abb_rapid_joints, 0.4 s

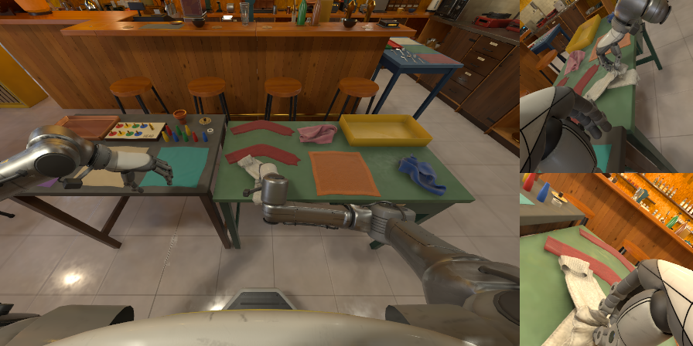R joints 39 28 -72 114 -7 -86 83, 578 -18 868, 26 1 -97, 97 5 26, 3, tips 17 43 133, 25 62 135, 6 63 135, -12 58 131. L joints 6 83 -9 134 93 -57 -16, 461 343 1000, 0 0 -100, -50 87 0, 69, tips 12 -8 134, 25 -94 135, 7 -93 135, -11 -94 131. Torso joints 763. Base. Head 0 50. Camera 131 2 1457, 64 0 -77, 0 -100 0
T_ROB_R: MoveAbsJ [39.2,28.4,-72.4,113.6,-6.5,-86.2,82.9], vmax, fine, tool0;
T_ROB_R: g_MoveTo 3.4;
T_ROB_R: Set_thumb [17.4,43.2,133.3];
T_ROB_R: Set_index [25.1,62.1,134.9];
T_ROB_R: Set_middle [6.4,63.5,135.3];
T_ROB_R: Set_ring [-11.5,58.3,131.2];
T_ROB_L: MoveAbsJ [6.2,82.8,-8.5,134.1,92.5,-57.1,-16.3], vmax, fine, tool0;
T_ROB_L: g_MoveTo 69.2;
T_ROB_L: Set_thumb [11.6,-8.1,134.1];
T_ROB_L: Set_index [25.0,-93.7,135.5];
T_ROB_L: Set_middle [6.6,-93.4,135.4];
T_ROB_L: Set_ring [-11.5,-94.2,131.4];
Set_torso [762.5];
Set_base [0.0,0.0,0.0];
Set_head [-0.1,49.9];

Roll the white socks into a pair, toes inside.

T_ROB_R: MoveAbsJ [39.9,27.7,-71.6,111.8,-4.2,-85.4,82.2], vmax, fine, tool0;
T_ROB_R: g_MoveTo 0.0;
T_ROB_R: Set_thumb [17.4,51.2,130.3];
T_ROB_R: Set_index [24.2,56.7,133.1];
T_ROB_R: Set_middle [6.0,59.7,133.5];
T_ROB_R: Set_ring [-11.5,58.0,131.1];
T_ROB_L: g_MoveTo 69.3;
T_ROB_L: Set_thumb [11.4,-7.7,134.0];
T_ROB_L: Set_index [25.0,-94.1,135.5];
T_ROB_L: Set_middle [6.5,-93.3,135.5];
T_ROB_L: Set_ring [-11.4,-94.7,131.3];
Set_base [-0.1,0.0,0.0];
